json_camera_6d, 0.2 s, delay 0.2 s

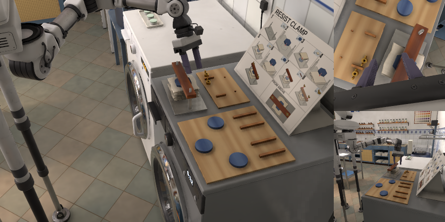R 100 -161 1299, 27 92 27, -65 38 -66, 54. Base. Camera 848, -2 -76 -65
{"arm": {"position": [0.100, -0.161, 1.299], "rotation": [0.708, -0.003, -0.706, -0.651, 0.382, -0.656], "gripper": 0.054}, "base": [0.000, 0.000, 0.000]}

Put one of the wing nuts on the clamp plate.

{"arm": {"position": [0.137, -0.168, 1.331], "rotation": [0.964, -0.056, -0.259, -0.188, 0.547, -0.816], "gripper": 0.054}, "base": [0.000, 0.000, 0.000]}
